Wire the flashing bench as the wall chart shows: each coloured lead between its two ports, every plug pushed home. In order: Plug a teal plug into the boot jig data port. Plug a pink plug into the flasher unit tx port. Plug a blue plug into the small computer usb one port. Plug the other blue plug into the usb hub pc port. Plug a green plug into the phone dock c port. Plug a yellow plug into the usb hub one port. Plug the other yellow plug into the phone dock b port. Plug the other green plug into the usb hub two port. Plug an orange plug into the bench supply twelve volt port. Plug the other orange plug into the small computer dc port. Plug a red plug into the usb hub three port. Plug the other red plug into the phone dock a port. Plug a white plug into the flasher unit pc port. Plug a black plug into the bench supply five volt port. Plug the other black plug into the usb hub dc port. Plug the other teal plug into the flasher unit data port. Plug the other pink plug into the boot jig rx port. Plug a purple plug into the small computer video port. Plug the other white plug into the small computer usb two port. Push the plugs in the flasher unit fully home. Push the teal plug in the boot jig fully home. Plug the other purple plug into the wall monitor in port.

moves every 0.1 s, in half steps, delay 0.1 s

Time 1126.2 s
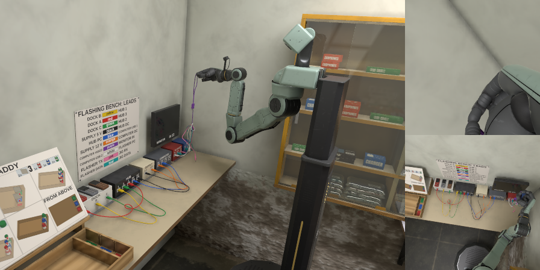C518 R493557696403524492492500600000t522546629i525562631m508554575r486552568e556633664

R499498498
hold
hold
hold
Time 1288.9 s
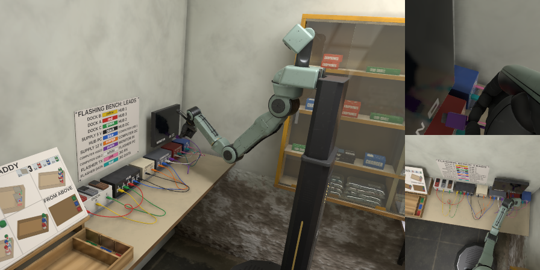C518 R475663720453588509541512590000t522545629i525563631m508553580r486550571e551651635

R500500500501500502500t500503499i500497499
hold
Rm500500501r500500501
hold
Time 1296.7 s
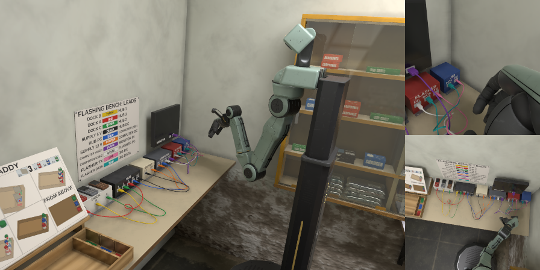C518 R519646688453588503506500600016t522532629i523581631m508553590r486548580e579668618

R500498500500500500500
R501498498
Rt500496500i499503500
Rt500493500i499506500
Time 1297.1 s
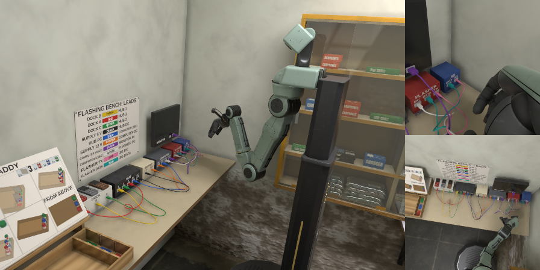C518 R519646688453588503506500600016t522532629i523581631m508553590r486548580e579668618

Rt499490502i498509502
Rt496490508i498510507
Rt496490513i498507510
Rt498490515i498510516
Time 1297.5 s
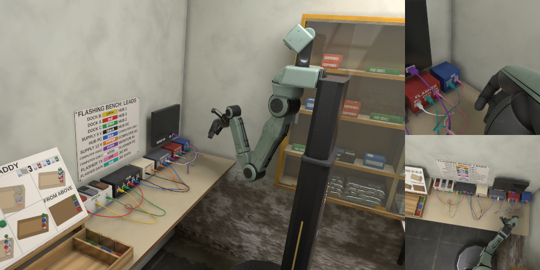C518 R518646688453588503506500600034t520520634i521593636m508553590r486548580e579668618

Rt501491511i500507511
Rt503491506i500508506
Rt503489503i500511502
Rt502488501i500513501
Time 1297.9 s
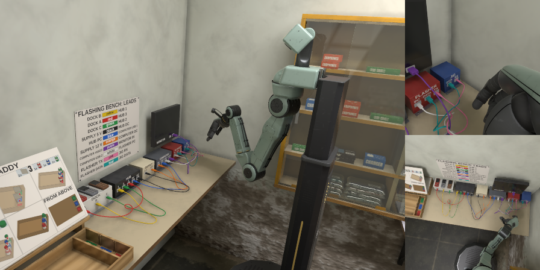C518 R518646688453588503506500600051t521508648i520603649m508553590r486548580e579668618

Rt502488500i500512500
Rt498489499i500511499
Rt497489498i500510498
hold
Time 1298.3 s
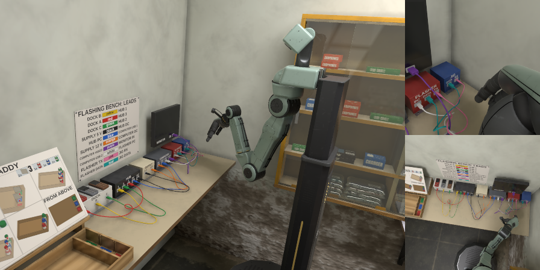C518 R518646688453588503506500600076t521492648i519621649m508553590r486548580e579668618

Rt499496499
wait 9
R498500499
hold
hold
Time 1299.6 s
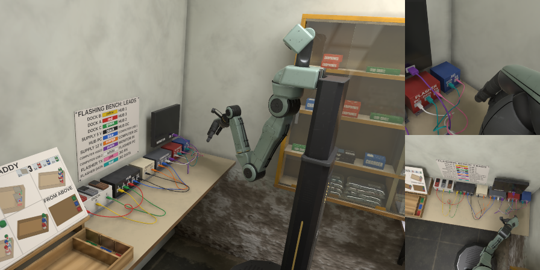C518 R518646688453588503506500600081t519487647i520620650m508553590r486548580e579668618

hold
hold
hold
hold
